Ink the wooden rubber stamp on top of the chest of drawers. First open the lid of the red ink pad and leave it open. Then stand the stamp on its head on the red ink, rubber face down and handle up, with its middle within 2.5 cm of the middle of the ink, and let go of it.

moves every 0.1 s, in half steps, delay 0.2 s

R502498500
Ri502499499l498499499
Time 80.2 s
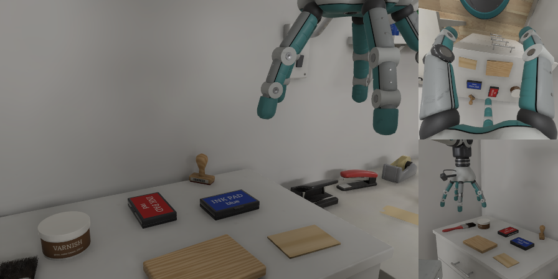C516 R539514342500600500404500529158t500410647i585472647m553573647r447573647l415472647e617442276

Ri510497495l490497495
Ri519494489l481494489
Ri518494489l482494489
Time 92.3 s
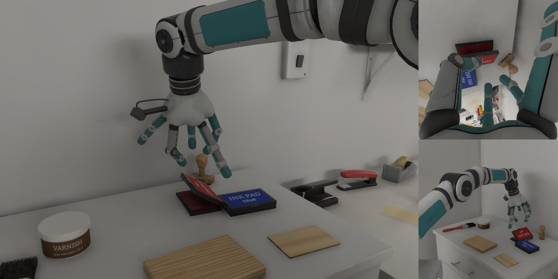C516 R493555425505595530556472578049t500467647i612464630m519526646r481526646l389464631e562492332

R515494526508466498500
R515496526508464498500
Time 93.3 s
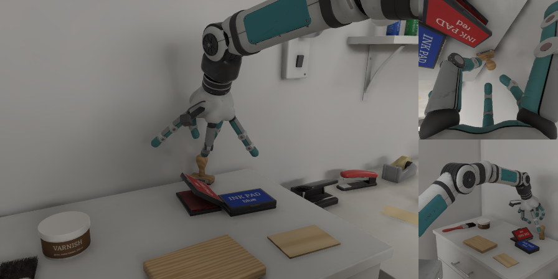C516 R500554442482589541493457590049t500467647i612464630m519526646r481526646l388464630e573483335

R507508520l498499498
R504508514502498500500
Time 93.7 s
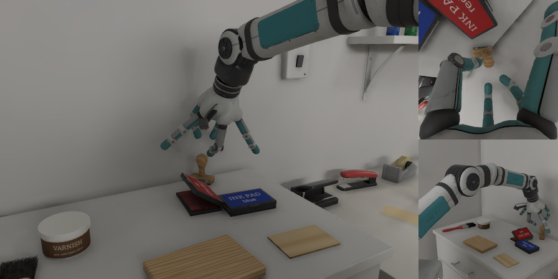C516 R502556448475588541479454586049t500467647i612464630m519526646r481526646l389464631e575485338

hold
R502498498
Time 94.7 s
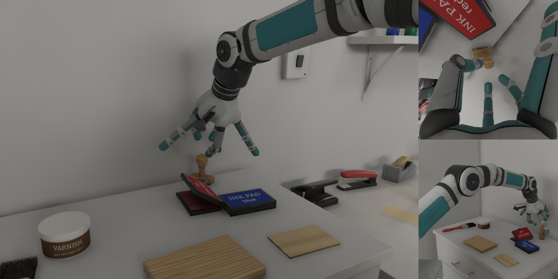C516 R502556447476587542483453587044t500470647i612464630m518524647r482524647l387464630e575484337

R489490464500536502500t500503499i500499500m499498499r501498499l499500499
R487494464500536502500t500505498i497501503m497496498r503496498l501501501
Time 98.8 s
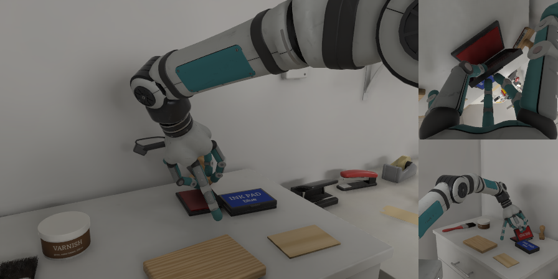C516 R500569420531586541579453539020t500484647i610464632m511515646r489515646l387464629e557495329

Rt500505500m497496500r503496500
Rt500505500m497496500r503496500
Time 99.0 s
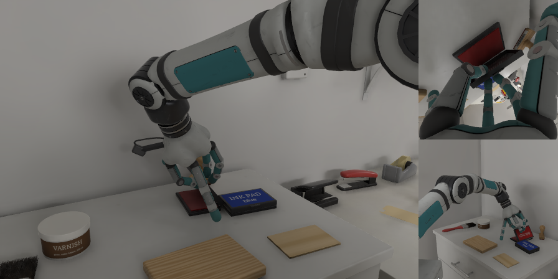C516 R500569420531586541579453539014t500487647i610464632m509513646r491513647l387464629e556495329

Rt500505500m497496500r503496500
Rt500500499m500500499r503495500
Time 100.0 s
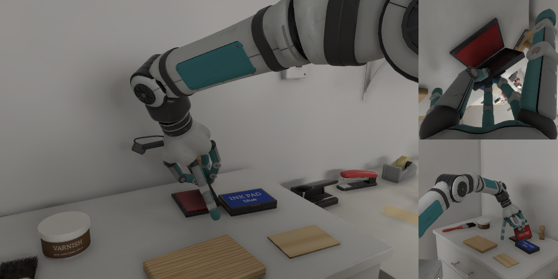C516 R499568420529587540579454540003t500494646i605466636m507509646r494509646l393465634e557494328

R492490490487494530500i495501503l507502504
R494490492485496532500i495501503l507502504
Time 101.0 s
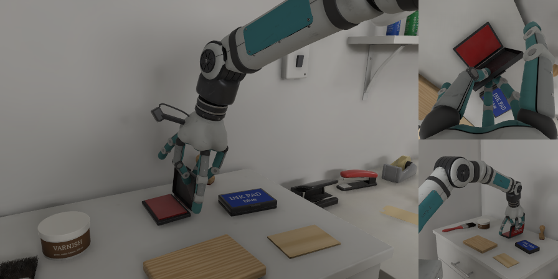C516 R493567416474595517585514550003t500494646i592470644m507509646r494509646l410471644e573477330

R500508498481498533500t500509495
R502510500483496531500
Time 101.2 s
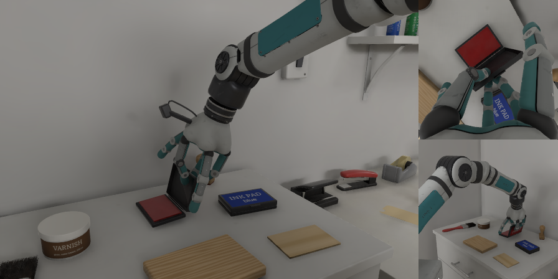C516 R492567416459591509580531550003t500494646i591470645m507509646r494509646l410471645e576477332

R504506500487498526500
R504504500492500516500
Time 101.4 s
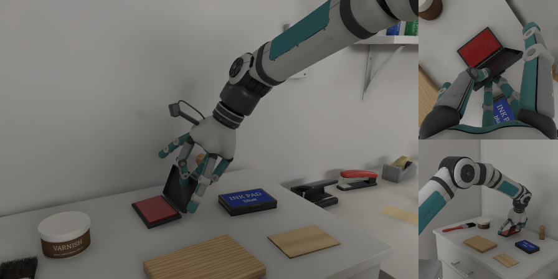C516 R492568416451587505577541549003t500494646i591470645m507509646r494509646l410471645e578478334

R504500498496500508500
hold
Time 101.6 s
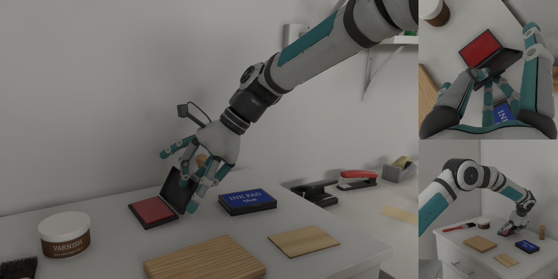C516 R492569416441581499571552547003t500493646i591470645m507509646r494509646l410471645e580479337

R502498498498500502500
hold
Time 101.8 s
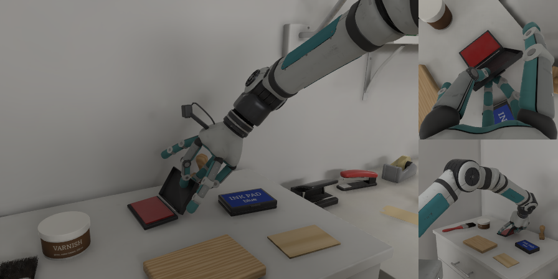C516 R492569416437578497568557546003t500493646i591470645m507509646r494509646l410471645e580480337

hold
R502500498
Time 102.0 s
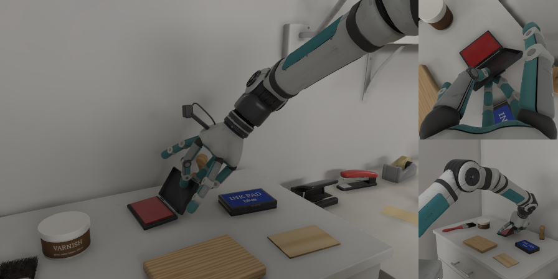C516 R492569416437577497568557546003t500493646i591470645m507509646r494509646l410471645e580480337

R502502496
R502502496
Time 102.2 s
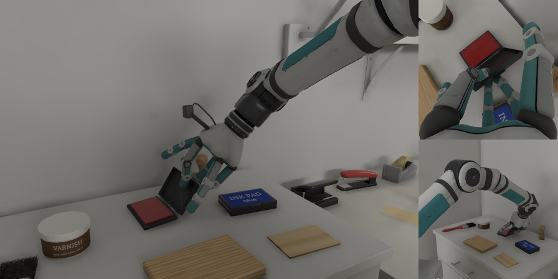C516 R492570416437577497568558545003t500493646i591470645m507509646r494509646l410471645e580480338

R500502498t500507496m496493496r505494496
Rt500502499m498497499r502498499
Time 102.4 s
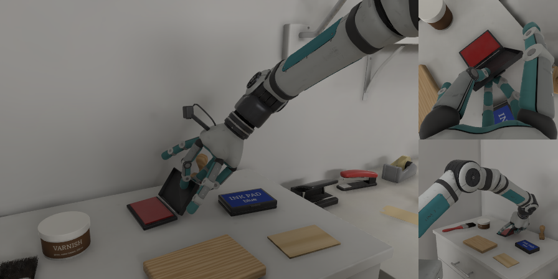C516 R492570416437577497568558545003t500493646i591470645m507509646r494509646l410471645e580480338

Rt500499500m500501500r500501500
hold
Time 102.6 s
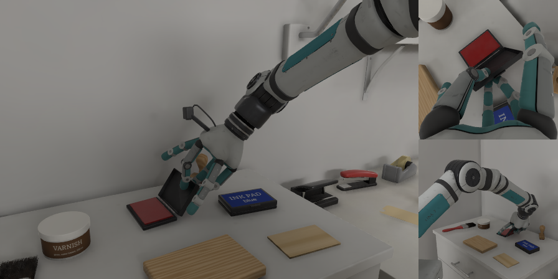C516 R492570416436577497568558545003t500493646i591470645m507509646r494509646l410471645e580481338

Rt500499499m501501499r499501499
hold
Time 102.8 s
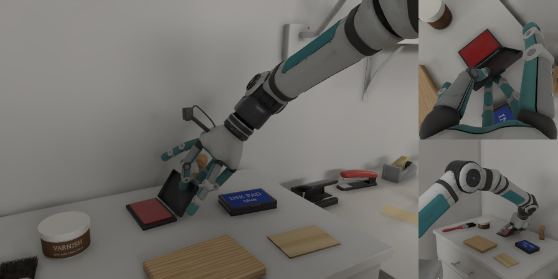C516 R492571416436577497568558545005t500492647i591470645m507510647r493509647l410471645e580481338

Rt500497500m502502500r498502500
Rt500492500i507498496m504505500r496505500l492498496
Rt500488500i512496492m506508500r495508500l487496493
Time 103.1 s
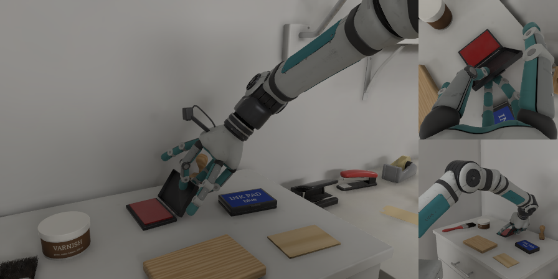C516 R492571416436577497568558545007t500491646i591470645m508511646r492510646l410471645e580481338

Rt500490500i513496492r495507500l487496492
Ri513496491m503504500r497504500l487496491
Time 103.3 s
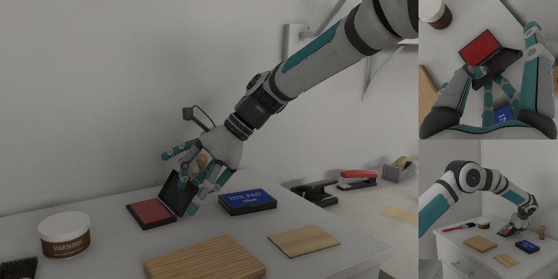C516 R492571416436577497568558545015t500487646i594469643m510513646r490513646l407470643e580481338

Ri511497491m500501501l489496491
Ri506498494l491497493
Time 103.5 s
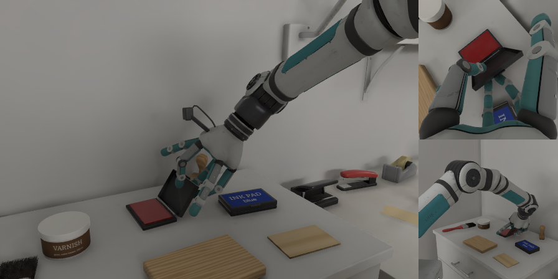C516 R492571416436577497568558545026t500480646i603466637m513518646r488517646l398467638e580481338

hold
Ri502499498
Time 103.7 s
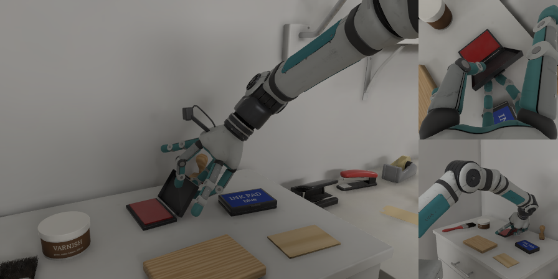C516 R492571416436577497568558545028t500479646i609465633m513519647r487518646l391465633e580481338

Ri502499498
hold
R504496496t500498500m501501499r499501500
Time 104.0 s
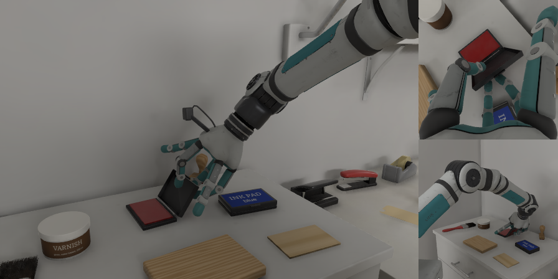C516 R492571416436577497568558545028t500479646i607465634m513518647r487518646l388463630e580481338

R508490498t500497500r499502500
R514482498m501501500l500500499
R522474499t500496500m503503500r498503500
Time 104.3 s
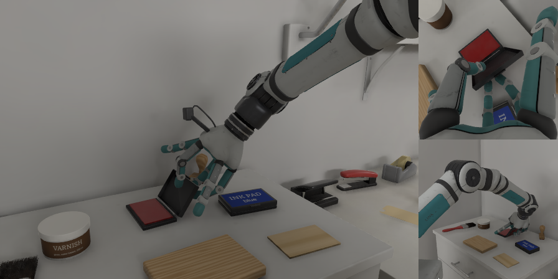C516 R492571416436577497568558545029t500478646i607465634m513518647r487518646l388463630e580480338

R526468501502498498500t500498500m502502500l499500499
R520470505508490496500t500495500m503504500r497504500l496499496
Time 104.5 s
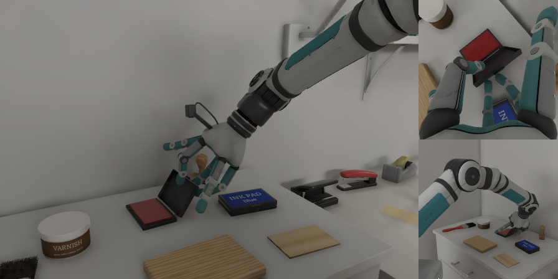C516 R494569416436577497568558545032t500476646i607465634m513519646r486520646l389464630e581479337

R512478510516484492500t500498500m501502500r499502500l496499496
R508484516520480487500t500495500m503504500r497504500
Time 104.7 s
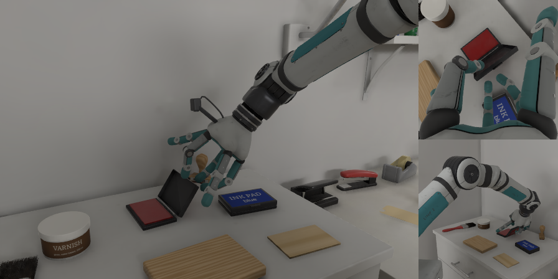C516 R496565416437578497568557547036t500474646i607465634m515521646r485521646l390464632e583477337

R507484518524476487500t500496500m503504500r497504500
R507486520524474487500l498499498
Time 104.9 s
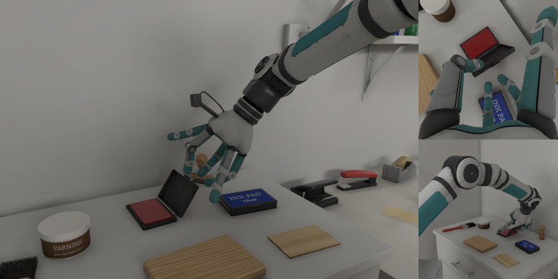C516 R497564418439579497567553553040t500472646i607465634m516522646r484523646l389464631e583477336

R505486520524474485500
R505488520524474485500
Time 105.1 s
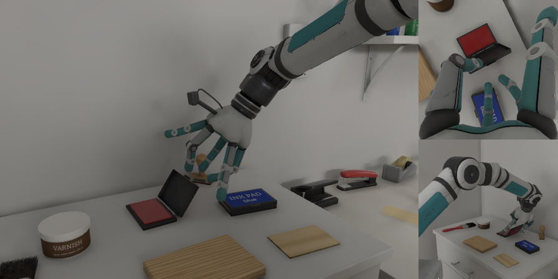C516 R498563420444583499564544563044t500469646i607465634m517524646r482525646l390464631e582478337

R505488520524476485500l497499497
R505488520524476487500
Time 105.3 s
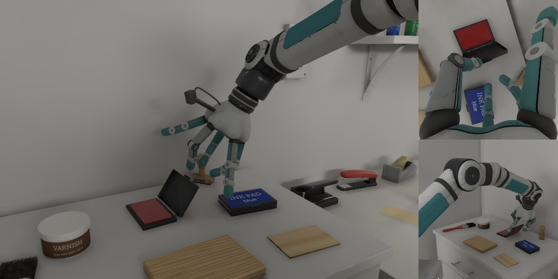C516 R499561423450586502558533575048t500468646i607465634m519526646r481526646l389464631e581479337

R505488520526474487500
R505488520526474485500
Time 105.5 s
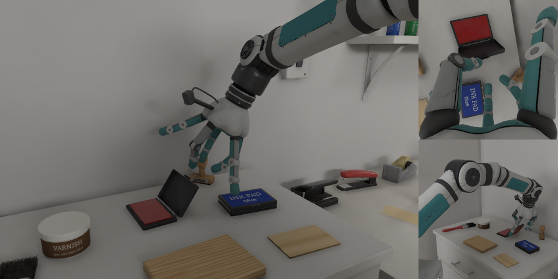C516 R499561425453588504554525581049t500468646i607465634m519526646r481527646l389464631e580480338

R505488520524476485500
R505490520524476487500
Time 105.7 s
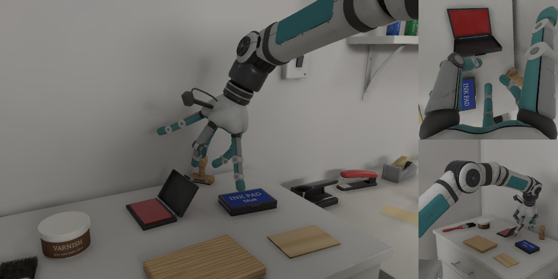C516 R500559428458590509544512589049t500468646i607465634m519526646r481527646l389464631e580481338

R505490520524476487500
R505490520524474485500
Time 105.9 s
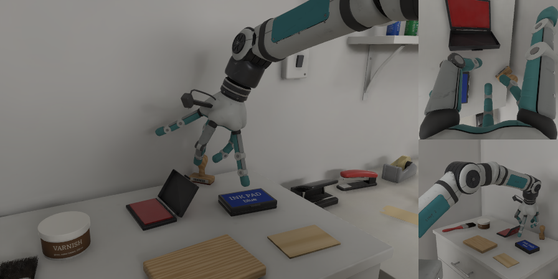C516 R500559430461591512538504592049t500468646i607465634m519526646r481527646l389464631e579482338

R503490520526474485500
R503492520526476487500
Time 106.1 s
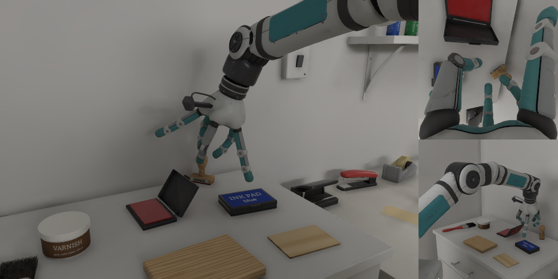C516 R501558433465592517527492596049t500468646i607465634m519526646r481527646l389464631e578482338

R505492520524476487500
R505492520524476485500
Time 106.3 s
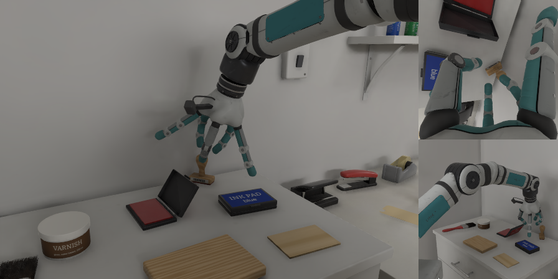C516 R501557436468592521519484597049t500468646i607465634m519526646r481527646l389464631e577483338

R503492520524476485500
R503494520524474487500
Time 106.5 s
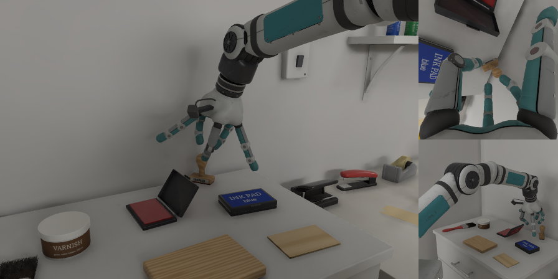C516 R502557439471592528506473596049t500468646i607465634m519526646r481527646l389464631e577483337

R503494522524476487500
R505496520520480489500
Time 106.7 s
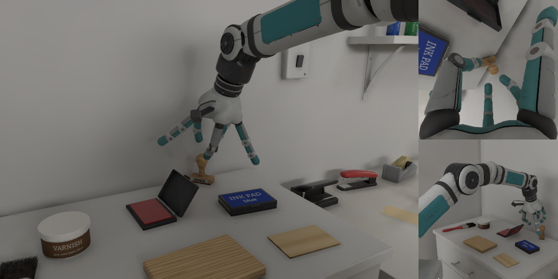C516 R502556441473590533495464593049t500468646i607465634m519526646r481527646l389464631e576483337

R503498518516486492500
R503500518508492496500
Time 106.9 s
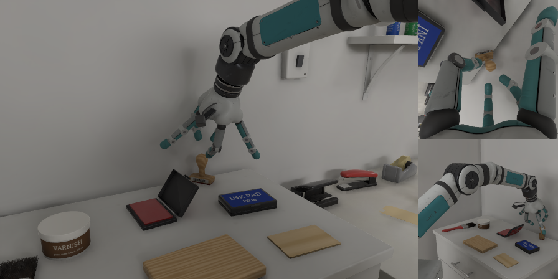C516 R502556444474589538485457589049t500468646i607465634m519526646r481527646l389464631e576483337

R500502516
R500502510
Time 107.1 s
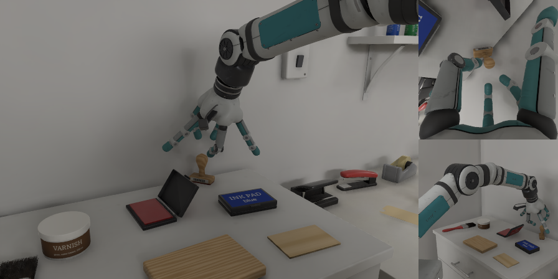C516 R502556447475588541480454586049t500468646i607465634m519526646r481527646l389464631e575484337

R500500502
hold
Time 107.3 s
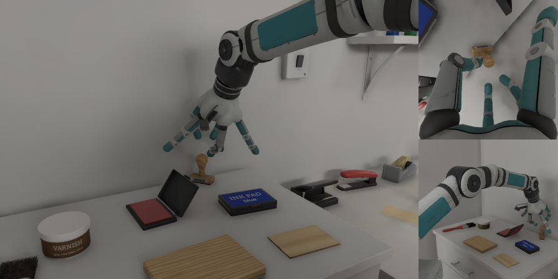C516 R502556449475588541479454586049t500468646i607465634m519526646r481527646l389464631e575486339

R502496496502500500500
hold
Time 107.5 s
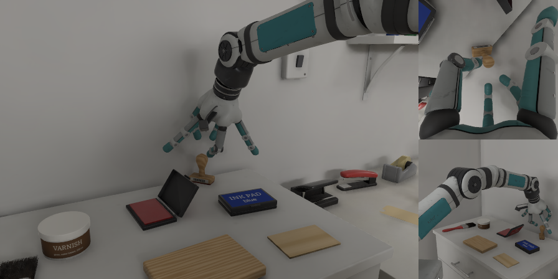C516 R502557449475588541479454586049t500468646i607465634m519526646r481527646l389464631e575487339

hold
R494526510t500501500i506499495m499499500
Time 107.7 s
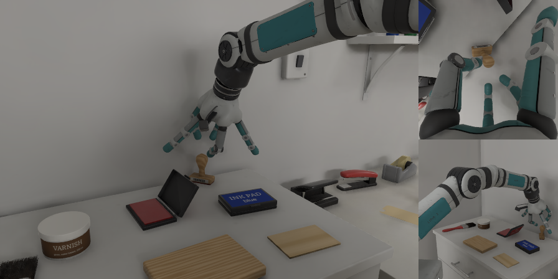C516 R502557449475587542479453586049t500468646i607465634m519526646r481527646l389464631e575487339

R487550522500502502500l498500498
R487552522t500505499i504499497m498496499r502497499l500500499
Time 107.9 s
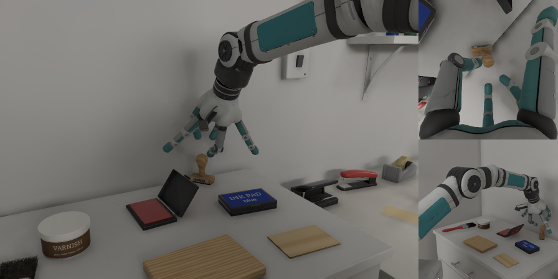C516 R502557449475587542479453586049t500468646i607465634m519526646r481527646l389464631e575486339

R490534516t500502500i503499497m499498500r501498500l498499498
R494516508t500505500m497496500r503496500
